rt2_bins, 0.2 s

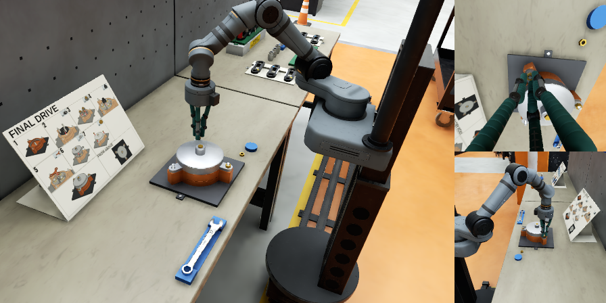R 519 206 99, 0 0 -100, -68 -73 0, 14. Base. Camera 63 1203 818, 26 -77 -58, -92 -37 8

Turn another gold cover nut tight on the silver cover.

0 128 128 123 129 129 131 227 128 128 128
